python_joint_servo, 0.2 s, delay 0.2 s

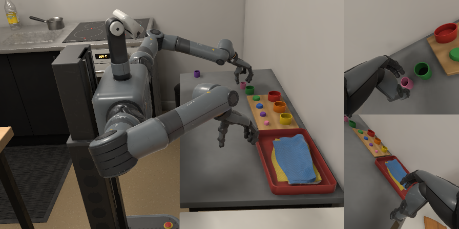R joints 55 111 -38 131 -79 57 -153, 426 -190 179, -1 0 -100, 95 32 -1, 79, tips 16 -1 124, 28 95 125, 6 95 124, -17 95 121. L joints 31 98 -45 100 70 -45 46, 582 533 45, -1 0 -100, -94 -33 1, 43, tips 17 -17 123, 26 -77 125, 6 -77 125, -13 -40 67. Torso joints 541. Base. Camera 268 -1098 829, -4 86 -51, 100 1 -7
right.servo_j([0.962, 1.929, -0.659, 2.293, -1.384, 0.994, -2.663])
right.gripper.move(0.079)
right.move_thumb(0.016, -0.001, 0.124)
right.move_index(0.028, 0.095, 0.125)
right.move_middle(0.006, 0.095, 0.124)
right.move_ring(-0.017, 0.095, 0.121)
left.servo_j([0.539, 1.709, -0.780, 1.745, 1.225, -0.786, 0.807])
left.gripper.move(0.043)
left.move_thumb(0.017, -0.017, 0.123)
left.move_index(0.026, -0.077, 0.125)
left.move_middle(0.006, -0.077, 0.125)
left.move_ring(-0.013, -0.040, 0.067)
torso.move(0.541)
base.move(0.000, 0.000, 0.000)

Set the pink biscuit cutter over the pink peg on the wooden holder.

right.servo_j([0.962, 1.931, -0.659, 2.294, -1.383, 0.993, -2.664])
right.move_thumb(0.016, 0.000, 0.124)
left.servo_j([0.519, 1.690, -0.791, 1.740, 1.188, -0.762, 0.830])
left.move_middle(0.006, -0.078, 0.125)
